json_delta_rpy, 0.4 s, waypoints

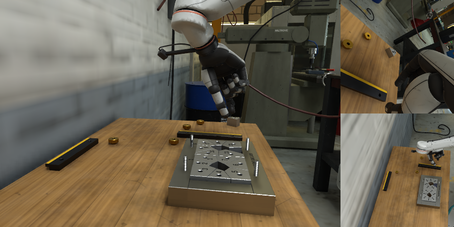R 477 -169 98, -32 10 -94, -32 -95 1, 27, tips 21 33 176, 21 101 178, 9 62 104, -14 56 92, -31 56 83. Base. Camera 520 618 243, 16 -97 -20, -99 -16 1

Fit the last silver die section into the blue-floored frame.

{"arm": {"position": {"x": -27.2, "y": -146.9, "z": 0.0}, "rotation": {"roll": -0.9, "pitch": 0.2, "yaw": -24.6}, "thumb": {"thumb_x": -0.3, "thumb_y": 0.4, "thumb_z": 0.0}, "index": {"index_x": -0.2, "index_y": -0.7, "index_z": -0.1}, "middle": {"middle_x": 0.0, "middle_y": 0.0, "middle_z": 1.8}, "ring": {"ring_x": -1.0, "ring_y": 0.7, "ring_z": 1.4}, "little": {"little_x": 0.9, "little_y": -1.0, "little_z": 2.0}}}
